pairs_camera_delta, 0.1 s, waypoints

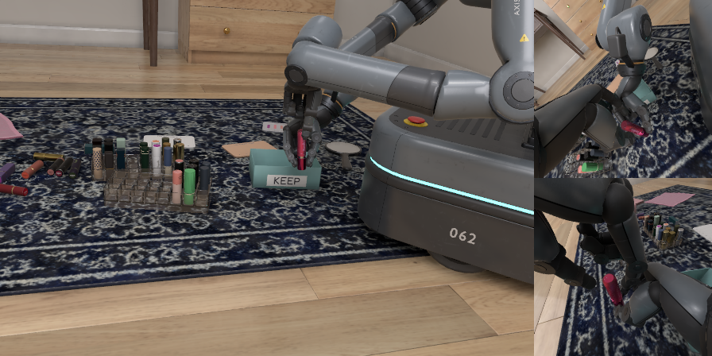R 74 -37 1115, -2 94 -35, -96 8 26, 5, tips 17 30 123, 24 58 125, 6 45 63, -14 43 56. L 76 -105 1078, -8 92 38, 16 39 -91, 19, tips 17 -22 124, 26 -71 125, 6 -44 75, -13 -40 66. Camera 530, 8 -92 -39

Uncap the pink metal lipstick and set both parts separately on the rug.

R: position x=+0 y=+0 z=+0 rotation rx=-0.2 ry=-0.3 rz=+0.9 grip=-5 thumb thumb_x=+8 thumb_y=+28 thumb_z=-10 index index_x=-2 index_y=-25 index_z=-13 middle middle_x=+0 middle_y=+0 middle_z=+0 ring ring_x=+0 ring_y=+0 ring_z=+0 | L: position x=-1 y=+12 z=+5 rotation rx=+0.0 ry=+0.0 rz=+0.1 grip=+1 thumb thumb_x=+0 thumb_y=+0 thumb_z=+0 index index_x=+0 index_y=+0 index_z=+0 middle middle_x=+0 middle_y=+0 middle_z=+0 ring ring_x=+0 ring_y=+0 ring_z=+0
